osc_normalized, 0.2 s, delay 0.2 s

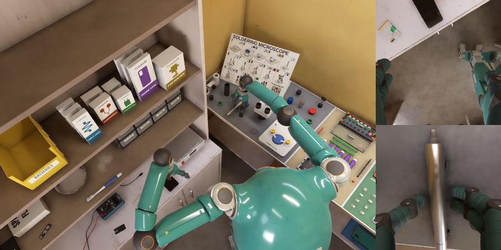R 688 -44 19, 11 9 -99, -83 -53 -14, 34, tips 0 -26 145, 12 24 146, -12 24 146. L 223 421 205, 0 0 -100, 0 -100 0, 126, tips 0 75 145, 12 -74 147, -12 -74 147. Base. Camera -253 332 1350, 55 -3 -84, -19 -98 -9

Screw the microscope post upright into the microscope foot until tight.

[0.000, 0.000, 0.000, 0.000, 0.000, 0.000, 0.62, 0.000, 0.012, 0.000, 0.000, -0.011, -0.002, 0.000, -0.010, -0.002, 0.000, 0.000, 0.000, 0.000, 0.000, 0.000, -1.00, 0.000, 0.000, 0.000, 0.000, 0.000, 0.000, 0.000, 0.000, 0.000, 0.000, 0.000, 0.000]
